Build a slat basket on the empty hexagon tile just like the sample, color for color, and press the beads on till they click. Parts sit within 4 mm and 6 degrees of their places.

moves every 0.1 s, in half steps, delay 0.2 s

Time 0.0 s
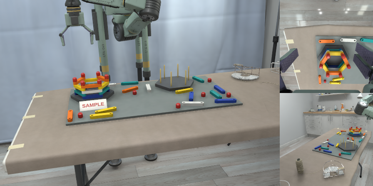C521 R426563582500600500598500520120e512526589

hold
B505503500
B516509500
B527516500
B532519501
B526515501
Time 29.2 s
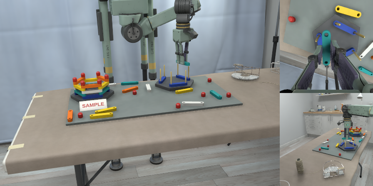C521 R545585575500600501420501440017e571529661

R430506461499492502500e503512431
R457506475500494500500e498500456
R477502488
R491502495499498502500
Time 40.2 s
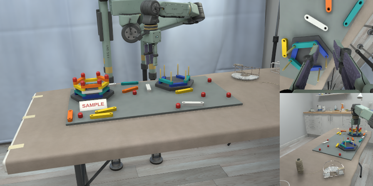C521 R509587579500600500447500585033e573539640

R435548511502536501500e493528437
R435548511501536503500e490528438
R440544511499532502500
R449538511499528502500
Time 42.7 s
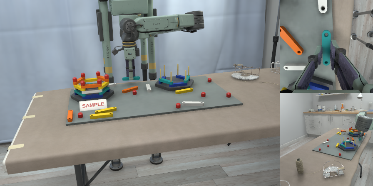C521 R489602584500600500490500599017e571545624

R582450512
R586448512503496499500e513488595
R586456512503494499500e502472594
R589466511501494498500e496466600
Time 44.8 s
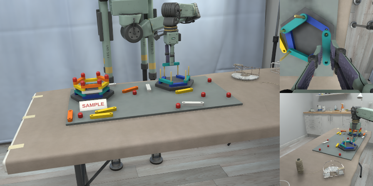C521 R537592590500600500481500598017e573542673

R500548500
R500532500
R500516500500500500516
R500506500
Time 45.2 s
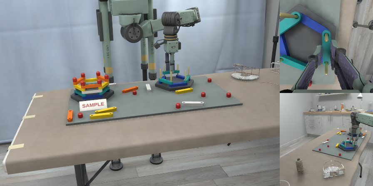C521 R537603590500600500481500598017e574547673

hold
hold
hold
hold
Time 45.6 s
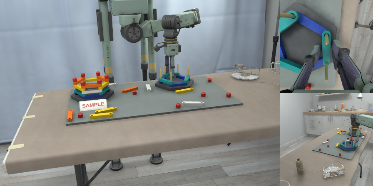C521 R537604590500600500481500598033e574547672

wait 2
R500482500
R500460500
R500438500
R496424500
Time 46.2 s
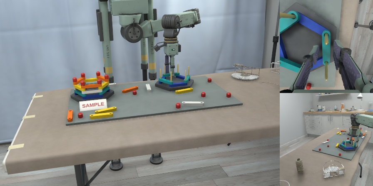C521 R537601590500600500481500598033e574545673

R480434496
R458456494
R431478488
R408494485
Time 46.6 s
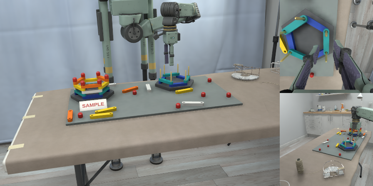C521 R534587590500600500481500598033e572538670

R398506484
R396514483499502502500
R395524485e494486401
R399530485e493506390
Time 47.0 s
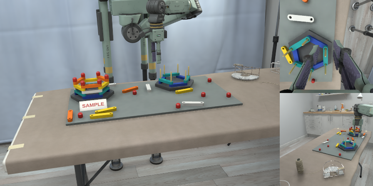C521 R514586587501600500481500598033e571530653

R399534485e484502385
R401534486499502502500e476506383
R399534485e466516373
R400534483e454510378
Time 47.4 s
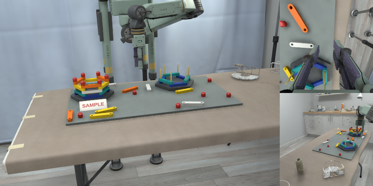C521 R492593584501600500482500598033e568530628

R398534484501502503500e438496383
R402532484e434508390
R413530485e438530399
R427524488e447528422
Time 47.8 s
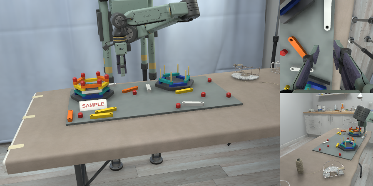C521 R471600581501600501483500599033e555531603

R455516494e466514457
R478508495
R492502498
R496500500
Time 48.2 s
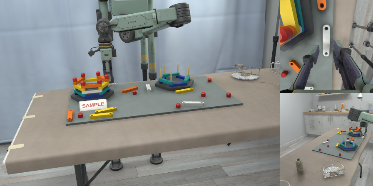C521 R458604579500600500483500599033e547535591

hold
hold
hold
R500510500
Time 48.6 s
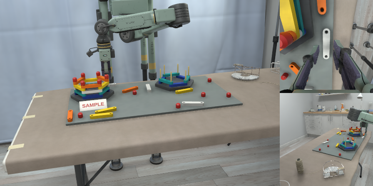C521 R457604579500600500483500599033e546535591

R498520499
R498526499
R500528500500500500467
R500520500
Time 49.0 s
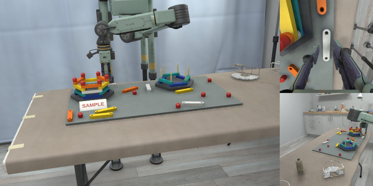C521 R457608579500600500483500599033e546536590

R500512500
hold
hold
R503484499
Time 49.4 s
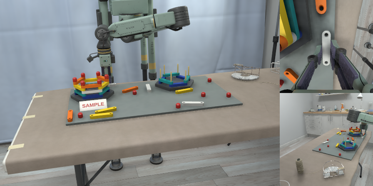C521 R457611579500600500483500599018e546538590

R509466500500496500500
R529458502500486500500
R551460502500476500500
R570464501501468498500
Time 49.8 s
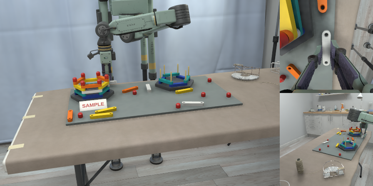C521 R459605579499600500479500598017e549535593

R576468502501466498500
R578472503501464498500
R582472503501462498500
R582472503500464500500
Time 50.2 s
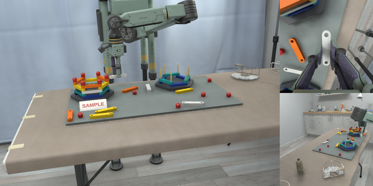C521 R475598579500600500456500590017e560532610

R580472502500464500500
R579474501501464498500
R580472502501462498500
R580472502501462498500
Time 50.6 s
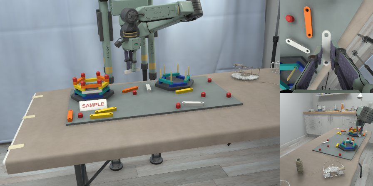C521 R493592579499600500433500574017e569532629

R580474502500464500500
R582480503501464498500
R582486503501464498500
R578496503501466498500
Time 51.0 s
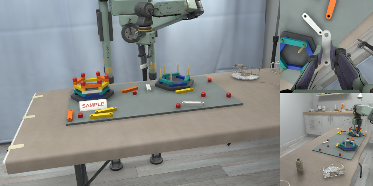C521 R510586580499600500415499553017e572532646

R567502502500470500500
R547504500500480500500
R522504501499490497500
R509502500499496497500
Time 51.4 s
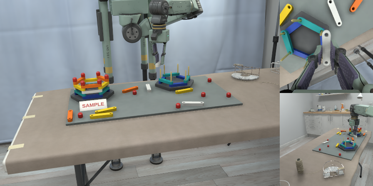C521 R524586580499600500406499534017e572533657

R504500500
R503500499500498500500
hold
hold
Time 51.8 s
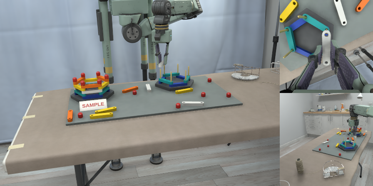C521 R526586580500600500405500532017e572533657

R498508499
R498518499500502500500
R498528499
R499534502
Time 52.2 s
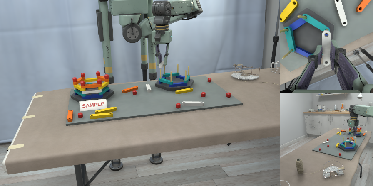C521 R525588580500600500405500532017e572533657

R500546500
R500552500
R500542500
R500522500500500500516
